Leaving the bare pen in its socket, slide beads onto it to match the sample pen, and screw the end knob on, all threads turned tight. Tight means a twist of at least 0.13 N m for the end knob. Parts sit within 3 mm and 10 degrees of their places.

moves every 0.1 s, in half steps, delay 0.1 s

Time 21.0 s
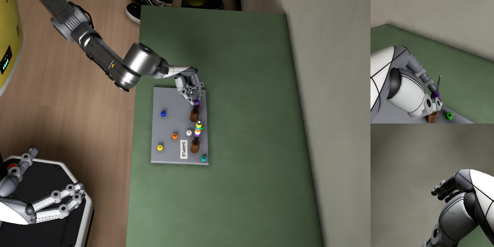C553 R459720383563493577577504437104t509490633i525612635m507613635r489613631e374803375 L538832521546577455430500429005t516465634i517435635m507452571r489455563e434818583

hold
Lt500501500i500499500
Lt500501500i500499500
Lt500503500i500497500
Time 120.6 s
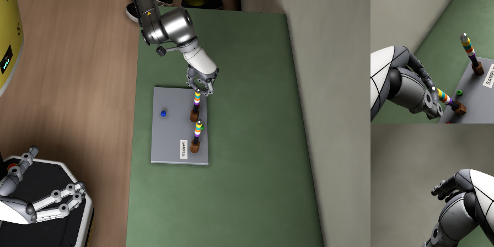C553 R459720384563493577577504437104t509490633i525612635m507613635r489613631e374803375 L539822521500600499417501556000t518459621i519436623m507452568r489454560e474767613

Lt503473487
L497498501503506499500t503473487
L497498501503520499500t503473487
L498498499503534499500t503473487
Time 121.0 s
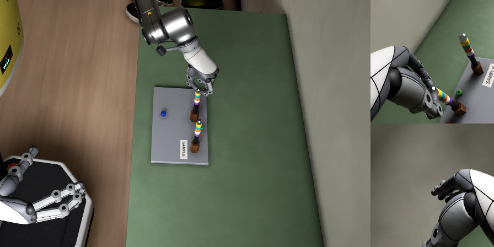C553 R459720384563493577577504437104t509490633i525612635m507613635r489613631e374803375 L539822521500600499419501558000t518459621i519436623m507452568r489454560e474767613

L498498499503540499500t503474487
L497498501501534498500t503473487
L497498501500518500500t502474487
Lt502474487
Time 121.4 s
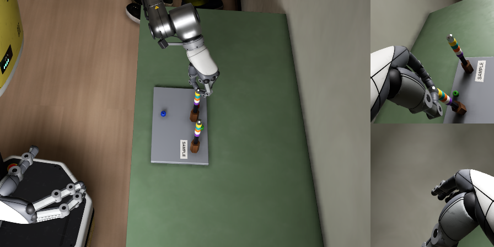C553 R459720384563493577577504437104t509490633i525612635m507613635r489613631e374803375 L539822521499600499435500576000t518459621i519436623m507452568r489454560e477760615

L497498501503502499500t502474487
Lt502474487
Lt502474487
L497498501501506498500t502474487
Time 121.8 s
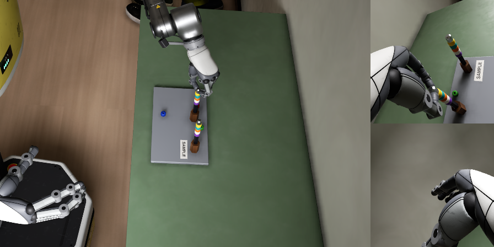C553 R459720384563493577577504437104t509490633i525612635m507613635r489613631e374803375 L539822521499600499435500576000t518459621i519436623m507452568r489454560e477759615

L497498501501520498500t502474487
L497498501501534498500t502474487
L498498499503540499500t502474487
L498498499501534498500t502474487
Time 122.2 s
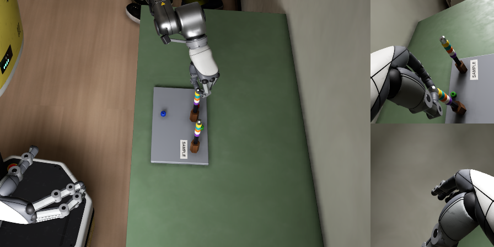C553 R459720384563493577577504437104t509490633i525612635m507613635r489613631e374803375 L539822520499600499452500588000t518459621i519436623m507452568r489454560e479754615

L497498501501518498500t502474487
Lt502474487
Lt502474487
Lt502474487
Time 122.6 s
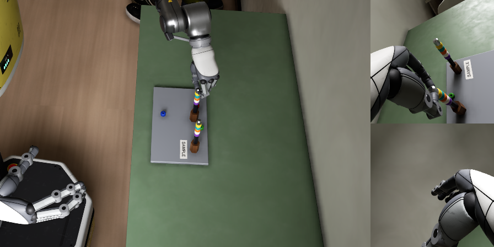C553 R459720384563493577577504437104t509490633i525612635m507613635r489613631e374803375 L539822520499600499458500591000t518459621i519436623m507452568r489454560e480752614

L497498501501508496500t502474487
L497498501501522496500t502474487
L497498501503534499500t502474487
L499500502503538499500t502474487i507528480
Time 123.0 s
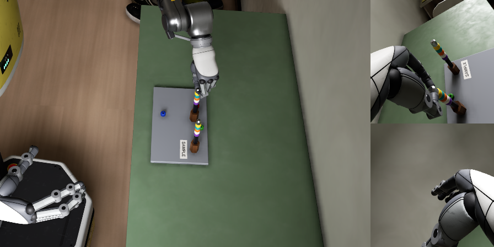C553 R459720384563493577577504437104t509490633i525612635m507613635r489613631e374803375 L539822520499600499467501595000t518459621i519436623m507452568r489454560e481750614

L497498501501534498500t502474487e519482481
L497498501501520496500t502474487
L497498501501508496500t502474487
Lt502474487
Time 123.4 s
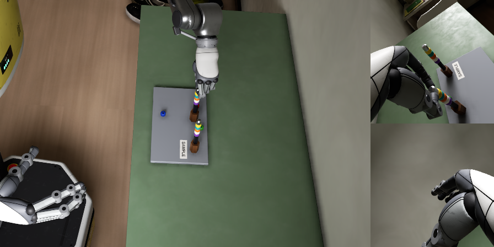C553 R459720384563493577577504437104t509490633i525612635m507613635r489613631e374803375 L539822520499600500485500599000t518459621i519436623m507452568r489454560e485747611

Lt502474487
L497500501501508498500t502474487
L497500501501522496500t501474487
L497498501501534496500t502474487
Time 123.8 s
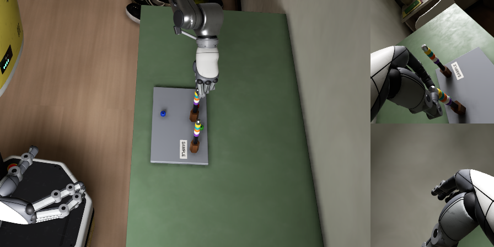C553 R459720384563493577577504437104t509490633i525612635m507613635r489613631e374803375 L539822520499600500492500600000t518459621i519436623m507452568r489454560e486747609

L497498501501538496500t501474487
L497498501499534497500t501474488
L497498501499520497500t501474488
Lt501474488
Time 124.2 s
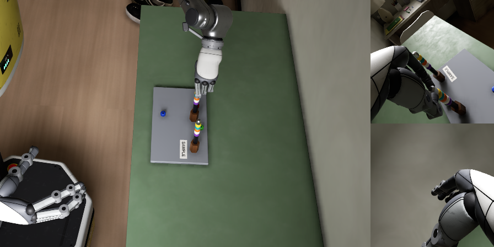C553 R459720383563493577577504437104t509490633i525612635m507613635r489613631e374803375 L539822520499600499512501599000t518459621i519436623m507452568r489454560e488748606

Lt501474487
Lt501474487
L499500504501506496500t501474488
L499500504501522496500t501474488
L497500501499534497500t501474488
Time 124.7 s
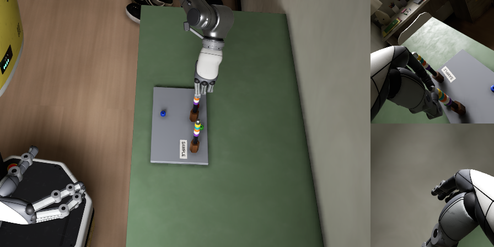C553 R459720384563493577577504437104t509490633i525612635m507613635r489613631e374803375 L539822520499600500516500599000t518459621i519436623m507452568r489454560e489748604

L497498501499538497500t501474488
L497498501499534497500t501474488
L497498503499520497500t501474487
Lt501474487
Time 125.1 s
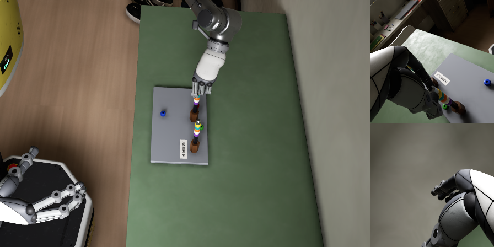C553 R459720383563493577577504437104t509490633i525612635m507613635r489613631e374803375 L539822520498600500539501592000t518459622i519436623m507452568r489454560e491750599

Lt501474487
Lt501474488
L499500504499508496500t501474488
L499500504499522496500t501474488e510498482
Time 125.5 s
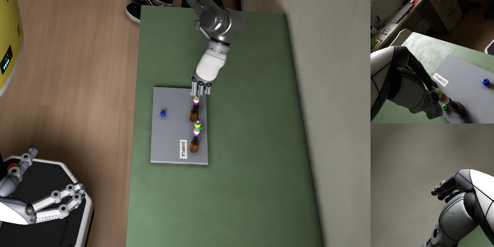C553 R459720383563493577577504437104t509490633i525612635m507613635r489613631e374803375 L539822520498600500540500592000t518459622i519436623m507452568r489454560e492750599

L497500503499534497500t501474487
L497500501497538497500t501474487
L497498501497534497500t501474487
Lt501474488
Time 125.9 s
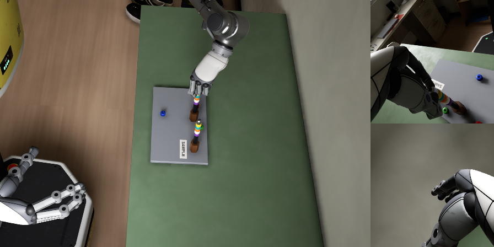C553 R459720383563493577577504437104t509490633i525612635m507613635r489613631e374803375 L539822520499600499560501580000t518459621i519436623m507452568r489454560e494750594

L499498504501508498500t501474488
Lt501474488
Lt501474487i507529479
Lt501474487
